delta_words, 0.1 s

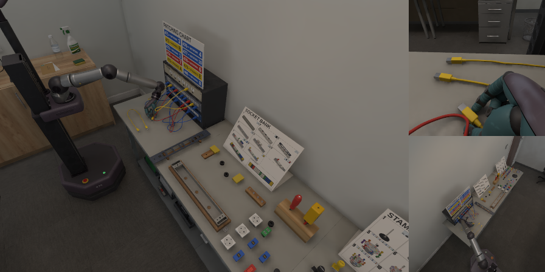R -360 1048 1252, 26 79 -56, -91 0 -41, 10, tips 15 29 124, 16 64 126, 6 44 74, -10 40 66, -22 39 59. Base. Camera 1842, 2 70 71, 100 -2 0

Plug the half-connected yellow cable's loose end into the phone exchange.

R down 2 near 1 cw 1 open 2t499499500i500502500m500500500r500500500l500500500 B500500500
